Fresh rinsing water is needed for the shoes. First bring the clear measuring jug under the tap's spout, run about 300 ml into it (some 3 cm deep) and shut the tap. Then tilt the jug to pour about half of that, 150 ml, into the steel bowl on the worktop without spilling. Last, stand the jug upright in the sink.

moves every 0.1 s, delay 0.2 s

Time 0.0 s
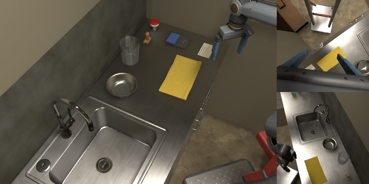C552 R607738485499600500405499470128e656644395

hold
R493503505502498500500
R482507512504495501500
R470511520506492502500
R461514526508489503500
R455516530510488504500
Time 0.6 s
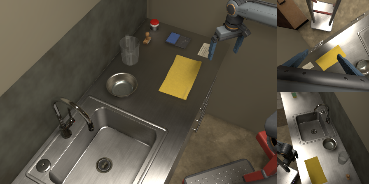C552 R600741490498600504407500464128e653644398

R454516531510487505500
R454516531510487506500
R453516530509487507500
R453516530509487507500
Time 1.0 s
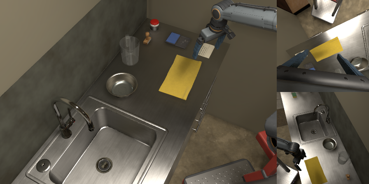C552 R581748502490598517415501447128e646647408

R453517530509487507500
R453516529509488508500
R452516529509488509500
R452516528508487509500
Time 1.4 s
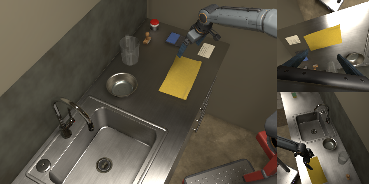C552 R561755515478594525426500433128e637651418

R452516528508487509500
R453516528507487509500
R452515528507487510500
R452515529506488510500
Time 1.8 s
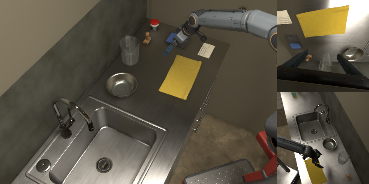C552 R541762526462588529440500420128e628658429

R453514529506488510500
R453515528506487510500
R453515527505487511500
R458516522504489510500
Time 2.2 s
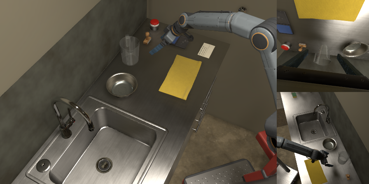C552 R521769538446580527456500410128e618670442

R466516516504491509500
R478511509503494507500
R491505504
hold
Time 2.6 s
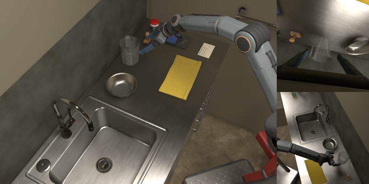C552 R506775545433571522468500405128e612682452

hold
R499500501500499500500
R493505503
R486513506500500500500
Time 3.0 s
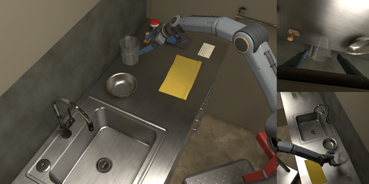C552 R506775545433571522469500405128e612683452

R478520509
R474522510
R474525510
R476524509
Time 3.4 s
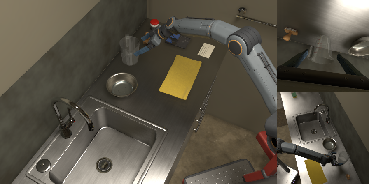C552 R498783549433571522469500405128e606693456

R478522508
R480519506
R485516505
R487514505
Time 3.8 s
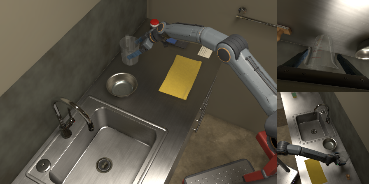C552 R488793552433571521469500405128e600706460

R490510504
R493507502
R497503501
hold
